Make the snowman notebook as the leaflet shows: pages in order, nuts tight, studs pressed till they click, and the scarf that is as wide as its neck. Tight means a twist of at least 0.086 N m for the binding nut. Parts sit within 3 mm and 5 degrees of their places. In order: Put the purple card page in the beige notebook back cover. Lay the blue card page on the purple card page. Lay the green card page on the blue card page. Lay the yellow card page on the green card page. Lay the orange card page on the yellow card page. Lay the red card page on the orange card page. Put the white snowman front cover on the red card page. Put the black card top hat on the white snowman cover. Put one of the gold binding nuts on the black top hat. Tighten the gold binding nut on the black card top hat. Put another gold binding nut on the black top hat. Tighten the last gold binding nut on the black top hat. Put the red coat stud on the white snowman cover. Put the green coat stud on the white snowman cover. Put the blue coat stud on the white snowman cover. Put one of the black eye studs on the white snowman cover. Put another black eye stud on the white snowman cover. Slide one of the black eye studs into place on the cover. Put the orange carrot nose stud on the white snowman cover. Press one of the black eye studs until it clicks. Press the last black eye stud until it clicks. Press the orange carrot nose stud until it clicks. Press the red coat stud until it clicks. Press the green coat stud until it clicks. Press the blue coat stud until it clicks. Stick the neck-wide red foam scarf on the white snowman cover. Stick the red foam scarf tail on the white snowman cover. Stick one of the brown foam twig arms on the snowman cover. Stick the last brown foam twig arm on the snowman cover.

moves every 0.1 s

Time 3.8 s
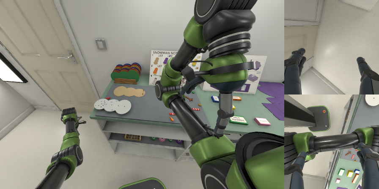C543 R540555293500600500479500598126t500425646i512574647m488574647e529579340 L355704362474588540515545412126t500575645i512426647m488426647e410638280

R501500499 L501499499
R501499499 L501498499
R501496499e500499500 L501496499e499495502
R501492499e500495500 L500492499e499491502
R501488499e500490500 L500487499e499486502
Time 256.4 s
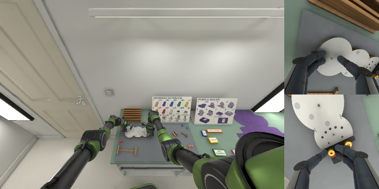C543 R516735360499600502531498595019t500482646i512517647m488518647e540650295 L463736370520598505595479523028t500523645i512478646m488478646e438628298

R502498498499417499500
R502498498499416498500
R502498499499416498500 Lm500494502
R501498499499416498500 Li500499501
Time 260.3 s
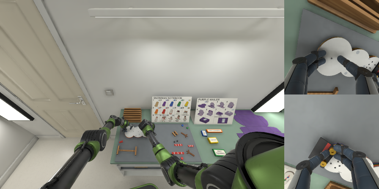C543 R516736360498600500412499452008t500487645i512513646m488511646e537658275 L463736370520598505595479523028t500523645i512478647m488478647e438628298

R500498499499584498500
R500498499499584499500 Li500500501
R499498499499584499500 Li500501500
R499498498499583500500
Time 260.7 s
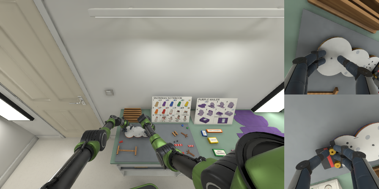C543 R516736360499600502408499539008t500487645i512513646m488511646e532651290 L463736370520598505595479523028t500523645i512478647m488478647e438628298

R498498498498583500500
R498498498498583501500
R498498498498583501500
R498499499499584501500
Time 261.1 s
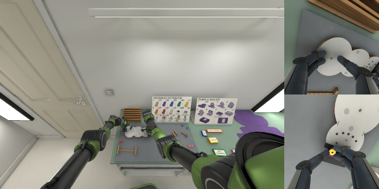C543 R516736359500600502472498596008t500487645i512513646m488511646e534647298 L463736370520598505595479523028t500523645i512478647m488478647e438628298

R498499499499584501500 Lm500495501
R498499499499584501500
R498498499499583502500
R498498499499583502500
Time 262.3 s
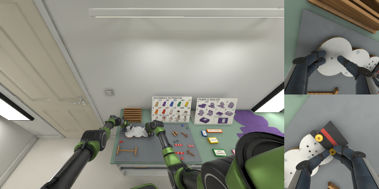C543 R516735360500600498572499431008t500487645i512513646m488511646e546661266 L463736370520598505595479523027t500523645i512478646m488478647e438628298

R500498501502530500500t500499500i500501500m500501500
Rt500498500i500502500m500502500
Rt500497500i500503500m500502500
Rt500497500m500502500
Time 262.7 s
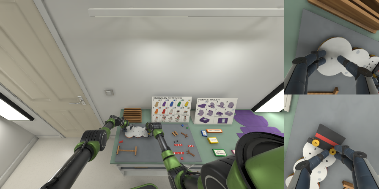C543 R515735361499600500552500415013t500485645i512516646m488514647e546661263 L463736370520598505595479523028t500523645i512478646m488478647e438628298

Rt500498500
R500500499
R500500499501499500500m500501499
R500499498500485500500
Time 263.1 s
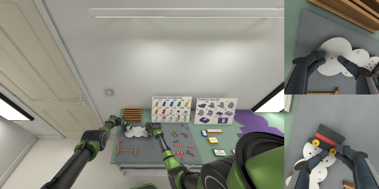C543 R515735361500600500552501415016t500483645i512517646m488515646e546661263 L463736370520598505595479523028t500523645i512478646m488478647e438628298

R500498498500466500500
R500497498500448500500m500501500
R499498499500434500500t500499500m500501501 Lm500494501
R499498499500425501500m500502501
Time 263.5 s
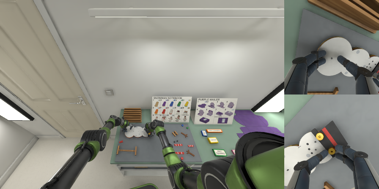C543 R516735360501600499588499453017t500482645i512517646m488516646e546660267 L463736370520598505595479523028t500523645i512478646m488478646e438628298

R498498500500419501500
R498498499500417502500
R499497499500417502500 Lm500495502
R500498498499417502500
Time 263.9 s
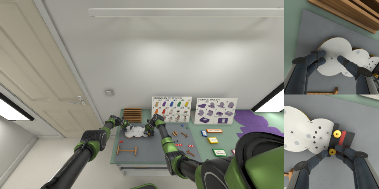C543 R516735360501600502592499538018t500482645i512517646m488517647e545656281 L463736370520598505595479523028t500523645i512478646m488478646e438628298

R500498498499417501500
R500498497498416500500
R501498497498416499500 Li500500501
R501498497498416499500 Lm500494502
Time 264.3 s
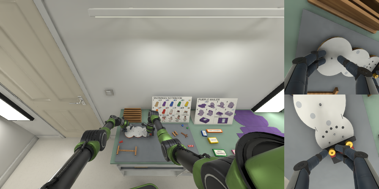C543 R516735360499600502528498596018t500482645i512517646m488517647e540650295 L463736370520598505595479523028t500523645i512478646m488478646e438628298

R502498497499417498500
R502498498499417498500
R502498499499417498500
R502498499499416498500
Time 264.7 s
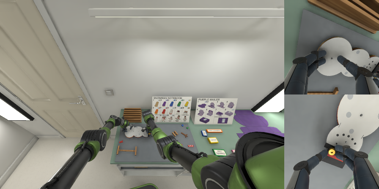C543 R516735360498600501444498583018t500482645i512517646m488517647e534647297 L463736370520598505595479523028t500523645i512478647m488478647e438628298

R502499499500416498500
R502499499501416498500
R502499500501416498500
R502499501502416498500
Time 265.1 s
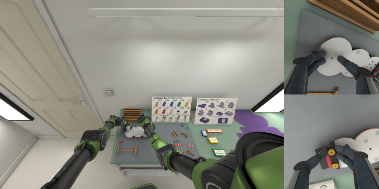C543 R516735360498600499400498508018t500482645i512517646m488517647e533653287 L463736370520598505595479523028t500523645i512478647m488478647e438628298

R501498501502416498500
R501498501502416498500
R500498501502416499500
R500499501503418499500
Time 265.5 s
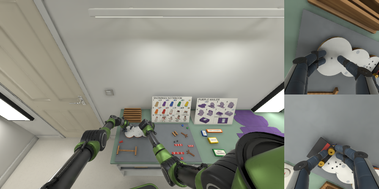C543 R516735360499600497431497427019t500482645i512517646m488517647e539659273 L463736370520598505595479523028t500523645i512478647m488478647e438628298

R500500501503423500500
R499501501503429501500
R500500502504445501500
R500500502504465501500
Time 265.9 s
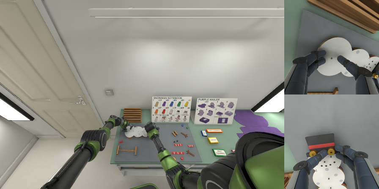C543 R516735360500600498496498400019t500481645i512517646m488517647e544661264 L463736370520598505595479523028t500523645i512478647m488478647e438628298

Lm500494502
R500499500
hold
hold
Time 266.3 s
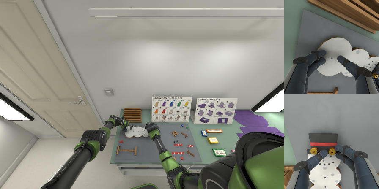C543 R516735360500600501506501400019t500481645i512517646m488517647e545661262 L463736370520598505595479523028t500523645i512478647m488478647e438628298

R500499500500500500500
hold
Rt500504500i500496500m500496500 Li500499500
R500500500m500495500
Rt500504500i500495500m500495500
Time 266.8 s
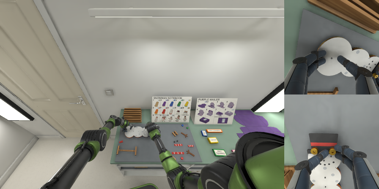C543 R516735361500600500506500400013t500485645i512514647m488514647e545661262 L463736370520598505595479523028t500523645i512478647m488478647e438628298

Rt500505500i500495500m500495500
Rt500502500i500501500m500500499
Rt500502499i500498499m500497499
Rt500505497i500495497m500495497
Rt500507496i500492497m500492497
R500499499500503500500t500507497
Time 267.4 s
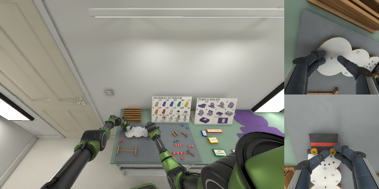C543 R516735361500600500505500400009t500487644i512513646m488513646e545661263 L463736370520598505595479523028t500523645i512478647m488478647e438628298

R500499499500519500500
R501499499500537500500i500494498
R501499499500555500500m500494498 Lm500493501
R501499499500568499500
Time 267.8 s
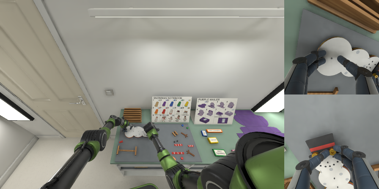C543 R516736360499600499468499405009t500487645i512512646m488513646e543661264 L463736370520598505595479523028t500523645i512478647m488478647e438628298

R501499500500577499500
R501499500501581499500
R501499500501583498500
R500499499500583498500 Lm500494502
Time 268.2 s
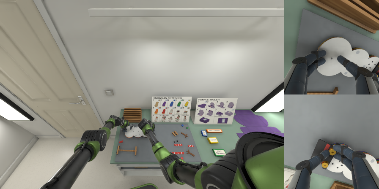C543 R516736360498600500407499462009t500487645i512513646m488512646e537658275 L463736370520598505595479523028t500523645i512478646m488477646e438628298

R500498499500584498500
R500498499499584499500
R499498499499583499500 Lm500495502
R499499498499583500500
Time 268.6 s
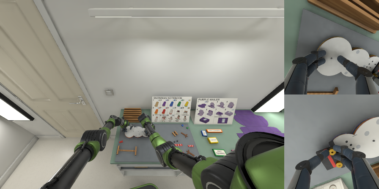C543 R516736360499600502413499548009t500486645i512512646m488512646e532651290 L463736370520598505595479523028t500523645i512478646m488477646e438628298

R499499498498583500500
R499498498498584501500
R498498498498584501500
R498499498499584501500 Lm500495502
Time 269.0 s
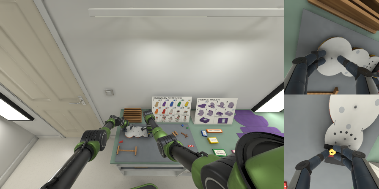C543 R516736360501600502483499598009t500486645i512512646m488512646e534647299 L463736370520598505595479523028t500523645i512478646m488478646e438628298

R498499499499583501500 Li500500501
R498499499499583502500
R498499499499583502500
R498499499499584502500
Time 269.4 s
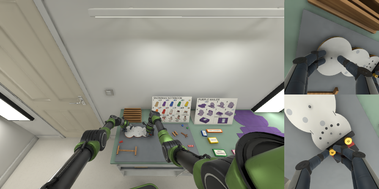C543 R516736360501600501565499576009t500486645i512512646m488512646e541651293 L463736370520598505595479523028t500523645i512478647m488477647e438628298

R498498499500584501500 Lm500496502
R498499499500584501500 Li500500499
R499499500500583501500
R499499500500583501500
